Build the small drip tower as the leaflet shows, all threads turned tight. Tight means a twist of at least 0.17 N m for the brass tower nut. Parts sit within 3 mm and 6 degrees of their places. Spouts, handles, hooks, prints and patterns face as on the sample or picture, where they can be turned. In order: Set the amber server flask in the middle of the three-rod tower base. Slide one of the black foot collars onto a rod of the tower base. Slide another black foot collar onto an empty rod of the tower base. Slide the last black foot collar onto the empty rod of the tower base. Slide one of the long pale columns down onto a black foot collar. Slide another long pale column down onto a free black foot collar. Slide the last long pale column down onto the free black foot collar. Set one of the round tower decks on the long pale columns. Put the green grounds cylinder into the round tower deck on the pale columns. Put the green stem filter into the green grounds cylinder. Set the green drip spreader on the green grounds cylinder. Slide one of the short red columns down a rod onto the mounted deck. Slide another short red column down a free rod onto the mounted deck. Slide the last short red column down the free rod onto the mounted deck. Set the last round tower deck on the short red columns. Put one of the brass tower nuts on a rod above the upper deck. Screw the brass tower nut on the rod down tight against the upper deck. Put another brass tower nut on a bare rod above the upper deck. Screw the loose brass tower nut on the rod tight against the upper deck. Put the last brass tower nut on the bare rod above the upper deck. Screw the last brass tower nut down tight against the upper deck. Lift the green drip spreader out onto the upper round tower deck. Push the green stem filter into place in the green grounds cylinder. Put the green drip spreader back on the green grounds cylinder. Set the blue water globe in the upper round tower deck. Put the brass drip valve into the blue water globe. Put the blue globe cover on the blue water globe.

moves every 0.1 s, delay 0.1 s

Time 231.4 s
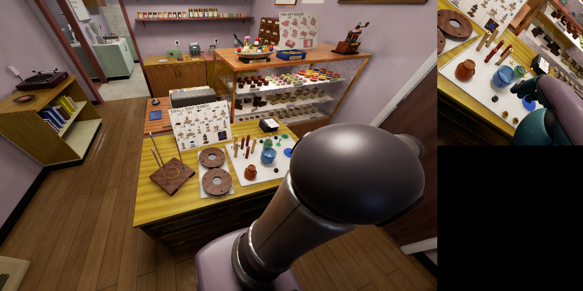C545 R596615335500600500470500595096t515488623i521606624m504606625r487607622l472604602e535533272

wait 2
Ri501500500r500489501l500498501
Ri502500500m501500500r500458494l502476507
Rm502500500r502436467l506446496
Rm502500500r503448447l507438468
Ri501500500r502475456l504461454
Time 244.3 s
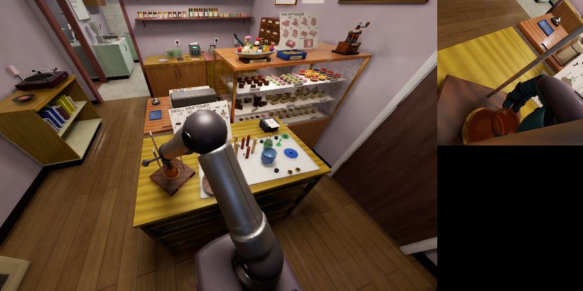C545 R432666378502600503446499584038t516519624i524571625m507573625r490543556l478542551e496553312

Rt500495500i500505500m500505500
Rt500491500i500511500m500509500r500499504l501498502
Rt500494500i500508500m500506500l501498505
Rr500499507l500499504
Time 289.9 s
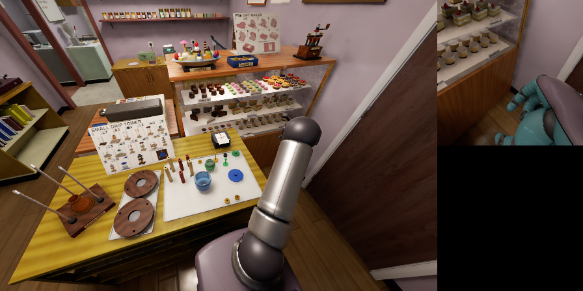C545 R610659434470588536577500564022t515521625i515572626m507544574r490540566l478539559e564571332

hold
R499499499
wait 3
R498499499
R497499498
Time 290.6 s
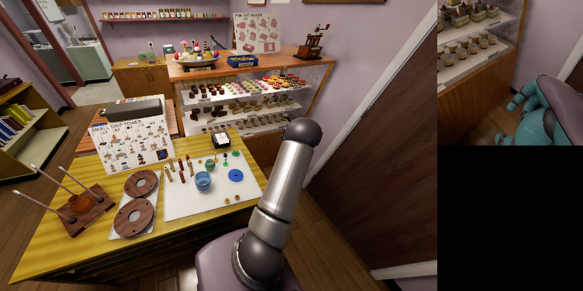C545 R611659435470588536577500564022t515521625i515572626m507544574r490540566l478539559e564571332

hold
hold
hold
R499499499
B500503500
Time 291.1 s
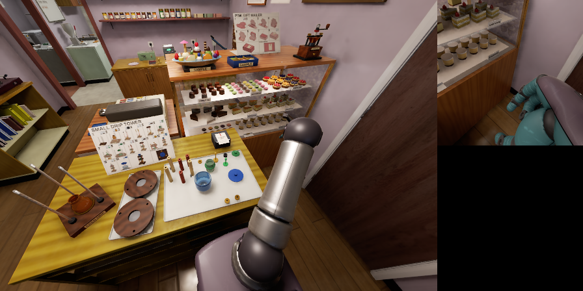C545 R610659435470588536577500564022t515521625i515572626m507544574r490540566l478539559e564571332

B500511500
B500522501
B500534501
B500544501
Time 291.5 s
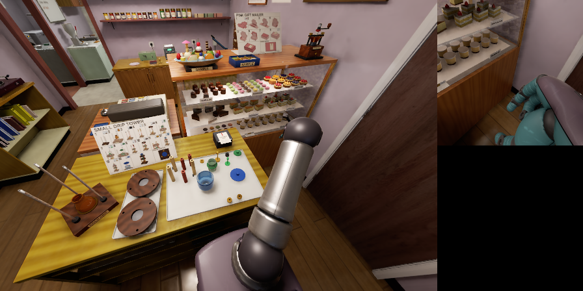C545 R609659434470588536577500564022t515521625i515572626m507544574r490540566l478539559e563571331

B501553501
B501559501
B500565502
B500569502
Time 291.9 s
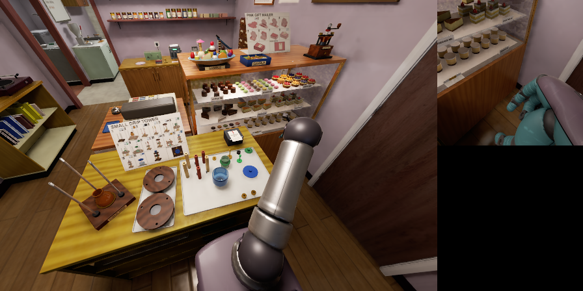C545 R609659435470588536577500564022t515521625i515572626m507544574r490540566l478539559e566571332

B500571502
B501571501
B500569501
B500566502
